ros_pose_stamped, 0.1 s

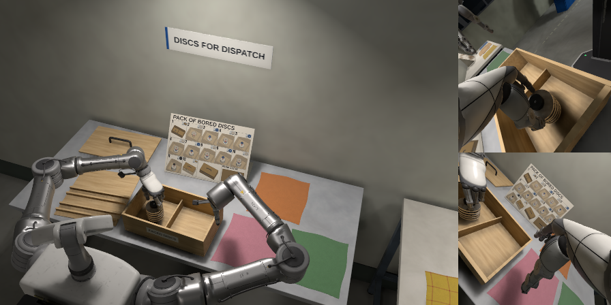R 575 -210 233, 0 0 -100, 95 30 0, 104, tips 9 -10 133, 25 112 135, 6 113 135, -11 113 131. L 612 99 105, 0 4 -100, 37 93 4, 43, tips 12 -10 134, 16 -91 136, 7 -47 80, -11 -44 71. Base. Camera -433 -581 1539, 70 23 -68, 33 -95 2
right_pose: {position: {x: 0.5751, y: -0.2102, z: 0.2327}, orientation: {x: 0.592, y: 0.806, z: 0.000, w: 0.000}}
right_gripper: {position: 0.1037}
right_thumb: {thumb_x: 0.0088, thumb_y: -0.0100, thumb_z: 0.1331}
right_index: {index_x: 0.0249, index_y: 0.1122, index_z: 0.1349}
right_middle: {middle_x: 0.0065, middle_y: 0.1127, middle_z: 0.1353}
right_ring: {ring_x: -0.0114, ring_y: 0.1131, ring_z: 0.1313}
left_pose: {position: {x: 0.6123, y: 0.0992, z: 0.1050}, orientation: {x: -0.188, y: -0.982, z: -0.019, w: 0.001}}
left_gripper: {position: 0.0434}
left_thumb: {thumb_x: 0.0119, thumb_y: -0.0098, thumb_z: 0.1341}
left_index: {index_x: 0.0163, index_y: -0.0914, index_z: 0.1358}
left_middle: {middle_x: 0.0071, middle_y: -0.0474, middle_z: 0.0800}
left_ring: {ring_x: -0.0108, ring_y: -0.0435, ring_z: 0.0713}
base: {forward: 0.0000, left: 0.0000, turn_left: 0.000}

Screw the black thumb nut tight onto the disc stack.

right_pose: {position: {x: 0.5758, y: -0.2106, z: 0.2323}, orientation: {x: 0.592, y: 0.806, z: -0.001, w: 0.001}}
right_middle: {middle_x: 0.0065, middle_y: 0.1127, middle_z: 0.1354}
left_pose: {position: {x: 0.6131, y: 0.0969, z: 0.1053}, orientation: {x: -0.278, y: -0.961, z: -0.018, w: 0.003}}
left_gripper: {position: 0.0440}
left_thumb: {thumb_x: 0.0118, thumb_y: -0.0095, thumb_z: 0.1340}
left_index: {index_x: 0.0163, index_y: -0.0912, index_z: 0.1358}
left_middle: {middle_x: 0.0071, middle_y: -0.0474, middle_z: 0.0801}
left_ring: {ring_x: -0.0108, ring_y: -0.0435, ring_z: 0.0714}
base: {forward: -0.0001, left: 0.0002, turn_left: 0.000}
